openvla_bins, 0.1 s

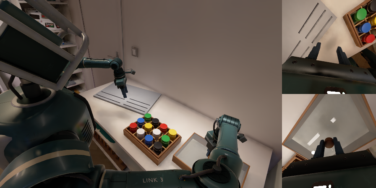R 322 290 625, -3 85 53, 24 52 -82, 29. L -103 -3 921, 20 83 51, -2 53 -85, 53. Base. Camera 1500, 2 -85 -53

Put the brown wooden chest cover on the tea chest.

121 112 125 128 128 128 0 128 128 128 128 128 128 124 128 128 128
